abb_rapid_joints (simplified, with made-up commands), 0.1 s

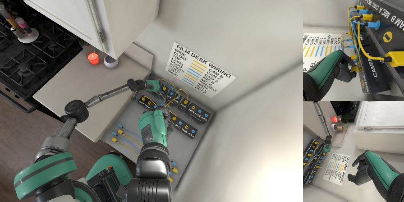R joints 112 -10 -29 68 54 -97 -43, 471 117 598, 74 2 -67, -3 100 0, 16, tips 15 25 124, 15 68 125, 7 44 74, -10 40 66, -21 39 59. L joints 55 51 -47 63 85 -27 -79, 708 414 86, 66 35 -67, -56 82 -13, 4, tips 8 -34 124, 15 -62 126, 7 -45 63, -10 -44 56, -22 -42 51. Torso joints 288. Base. Camera 351 68 1028, 25 26 -93, 85 -52 8
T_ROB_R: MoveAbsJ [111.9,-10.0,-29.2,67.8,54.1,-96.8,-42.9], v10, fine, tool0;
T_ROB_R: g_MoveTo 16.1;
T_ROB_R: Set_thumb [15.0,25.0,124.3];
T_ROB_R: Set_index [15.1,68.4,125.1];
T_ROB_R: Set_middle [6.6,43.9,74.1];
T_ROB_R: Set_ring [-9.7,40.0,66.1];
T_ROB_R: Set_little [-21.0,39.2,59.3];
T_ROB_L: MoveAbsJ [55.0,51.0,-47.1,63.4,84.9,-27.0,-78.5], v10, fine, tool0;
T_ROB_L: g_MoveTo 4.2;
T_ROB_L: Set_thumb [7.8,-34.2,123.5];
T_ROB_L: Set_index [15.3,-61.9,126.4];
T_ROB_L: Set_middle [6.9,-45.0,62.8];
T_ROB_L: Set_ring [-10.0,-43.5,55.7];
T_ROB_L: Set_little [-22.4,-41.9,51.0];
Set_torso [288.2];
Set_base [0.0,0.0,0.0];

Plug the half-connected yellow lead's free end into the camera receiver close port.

T_ROB_R: MoveAbsJ [112.0,-10.1,-29.2,67.4,54.1,-96.7,-43.0], v20, fine, tool0;
T_ROB_R: g_MoveTo 15.9;
T_ROB_R: Set_thumb [14.7,24.7,124.2];
T_ROB_R: Set_index [14.9,68.6,124.9];
T_ROB_R: Set_middle [6.6,43.3,73.5];
T_ROB_R: Set_ring [-9.8,40.0,66.0];
T_ROB_R: Set_little [-21.6,39.3,59.0];
T_ROB_L: MoveAbsJ [55.5,50.9,-47.4,63.3,84.2,-27.5,-77.7], v30, fine, tool0;
T_ROB_L: g_MoveTo 0.0;
T_ROB_L: Set_thumb [16.3,-48.8,118.0];
T_ROB_L: Set_index [18.8,-43.4,118.4];
T_ROB_L: Set_middle [6.4,-44.5,65.8];
T_ROB_L: Set_ring [-10.0,-42.0,59.7];
T_ROB_L: Set_little [-21.4,-41.4,53.0];
Set_base [0.0,-0.1,0.0];
